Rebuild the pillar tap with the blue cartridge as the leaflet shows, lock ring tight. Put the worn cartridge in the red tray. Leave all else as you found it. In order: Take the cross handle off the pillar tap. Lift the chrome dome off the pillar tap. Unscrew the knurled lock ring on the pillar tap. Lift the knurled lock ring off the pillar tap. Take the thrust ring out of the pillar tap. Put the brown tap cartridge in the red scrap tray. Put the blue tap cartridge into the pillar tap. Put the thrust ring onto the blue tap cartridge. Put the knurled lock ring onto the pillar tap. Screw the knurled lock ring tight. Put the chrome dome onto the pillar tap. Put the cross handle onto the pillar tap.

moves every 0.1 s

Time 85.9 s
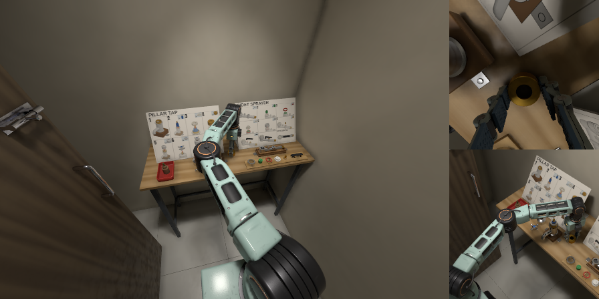C542 R512657427500600500513500599047e486589343

R500459500
R499452499500499500500
R496449497500495500500
R492453494500490500500
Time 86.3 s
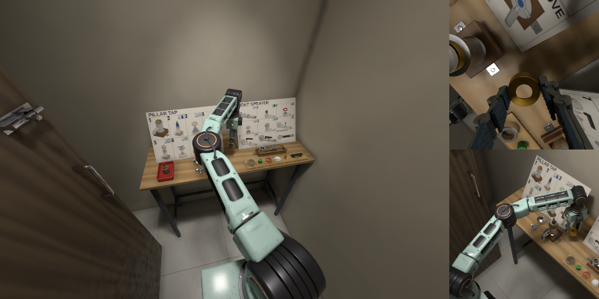C542 R511637427500600500510500599047e487579342

R489462491500485500500
R487472489499482500500e491489491
R486482488499482500500
R485487488499482500500
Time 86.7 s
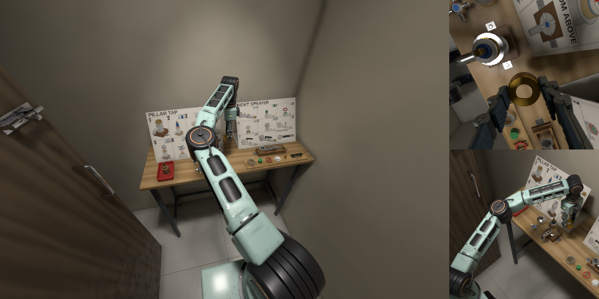C542 R506624422500600500485500599047e483572339

R486489489500482500500
R486490489500482500500
R486492488500482500500e488487489
R486492488500482500500e488485487
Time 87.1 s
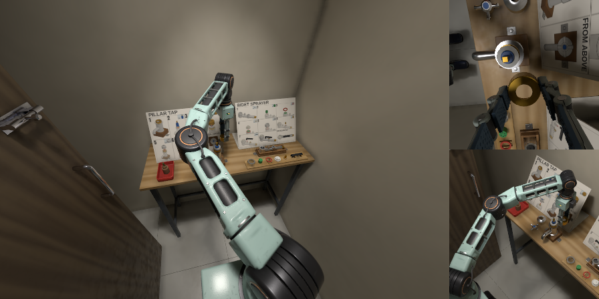C542 R500620417500600500458500591047e477568334

R486492489500482500500
R486493489500482500500e490490489
R486493489499483500500e492486487
R487493489499483500500
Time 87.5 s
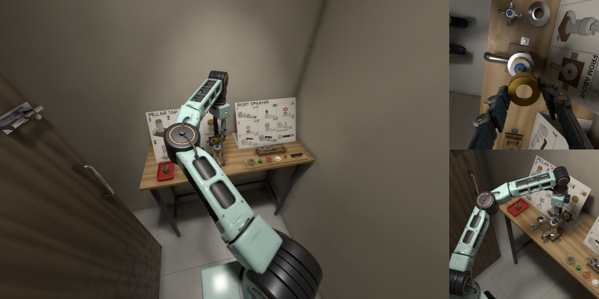C542 R493616412500600500435500576047e472563328

R490500492500487500500
R494507495500492500500
R497506498
hold
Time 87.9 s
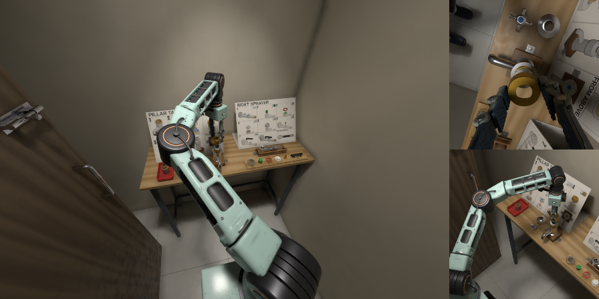C542 R491618410500600500425500567047e470562325

hold
hold
R500510500
R500520499
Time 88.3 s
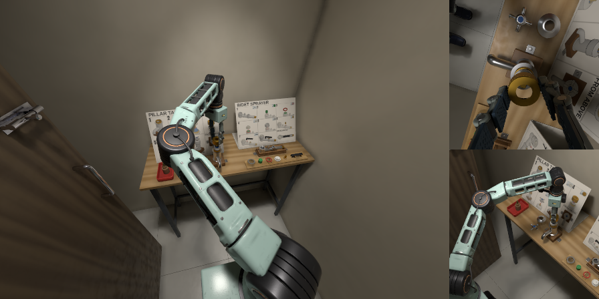C541 R490621410500600500426500567047e469563325

R499526500
R499525500
R500519500
R500512499
